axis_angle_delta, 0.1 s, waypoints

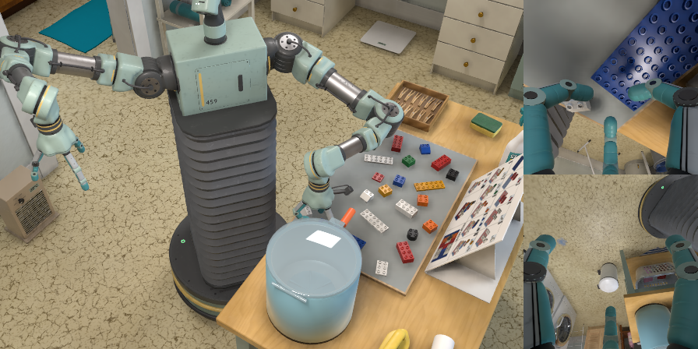R 321 -478 339, 0 0 -100, 0 100 0, 142, tips 0 -82 147, 71 41 147, -71 41 147. L 450 190 47, 4 2 -100, 94 35 4, 47, tips 0 32 132, 27 -16 132, -27 -16 132. Base. Camera 1474 -262 1426, -66 18 -73, 28 96 -1

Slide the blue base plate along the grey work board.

right position: 0.1 0.0 -0.1; rotation: -0.64 -0.77 0.00 0.1
left position: 2.0 0.9 -0.2; rotation: 0.04 -0.10 0.99 13.6; gripper: 4.8; thumb: 0.0 0.0 0.0; index: 0.0 0.0 0.0; middle: 0.0 0.0 0.0
base: 0.0 -0.1 -0.1
